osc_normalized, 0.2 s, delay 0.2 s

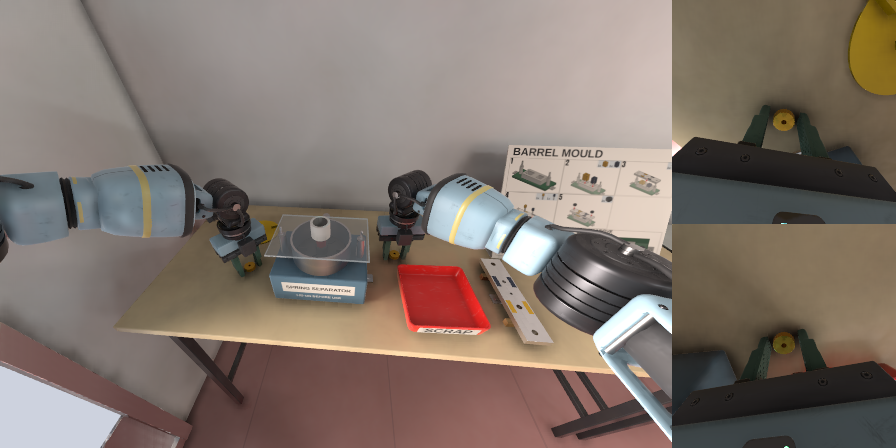R 662 -140 12, 0 0 -100, 8 -100 0, 39. L 603 247 12, 0 0 -100, 75 -67 0, 39. Base. Head 2 39. Camera 223 3 467, 78 3 -63, 4 -100 0

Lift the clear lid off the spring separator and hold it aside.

[0.000, 0.000, 0.029, 0.000, 0.000, 0.000, 0.29, 0.000, 0.000, 0.000, 0.000, 0.000, 0.000, 0.29, 0.000, 0.000, 0.000, 0.000, 0.000]
